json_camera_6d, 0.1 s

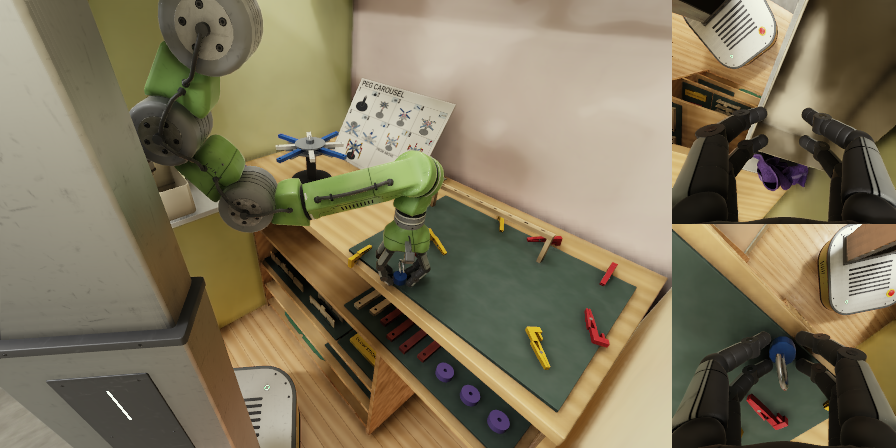R 143 115 737, -1 80 60, -100 -6 7, 27, tips 18 -22 147, 18 21 147, -18 22 146, -18 -22 146. L -522 -135 856, 5 74 67, -88 -29 39, 38, tips 18 27 147, 18 -27 147, -18 -27 147, -18 27 147. Base. Camera 558, 0 -80 -60
{"right": {"position": [0.143, 0.115, 0.737], "rotation": [-0.095, 0.593, -0.799, -0.995, -0.062, 0.072], "gripper": 0.027, "thumb": [0.018, -0.022, 0.147], "index": [0.018, 0.021, 0.147], "middle": [-0.018, 0.022, 0.146], "ring": [-0.018, -0.022, 0.146]}, "left": {"position": [-0.522, -0.135, 0.856], "rotation": [-0.481, 0.609, -0.631, -0.875, -0.292, 0.386], "gripper": 0.038, "thumb": [0.018, 0.027, 0.147], "index": [0.018, -0.027, 0.147], "middle": [-0.018, -0.027, 0.147], "ring": [-0.018, 0.027, 0.147]}, "base": [0.000, 0.000, 0.000]}

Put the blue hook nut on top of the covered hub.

{"right": {"position": [0.143, 0.117, 0.739], "rotation": [-0.095, 0.594, -0.799, -0.995, -0.061, 0.074], "gripper": 0.028, "thumb": [0.018, -0.022, 0.147], "index": [0.018, 0.022, 0.147], "middle": [-0.018, 0.023, 0.147], "ring": [-0.018, -0.023, 0.146]}, "left": {"position": [-0.522, -0.135, 0.856], "rotation": [-0.482, 0.608, -0.631, -0.875, -0.293, 0.385], "gripper": 0.038, "thumb": [0.018, 0.027, 0.147], "index": [0.018, -0.027, 0.147], "middle": [-0.018, -0.027, 0.147], "ring": [-0.018, 0.027, 0.147]}, "base": [0.000, 0.000, 0.000]}
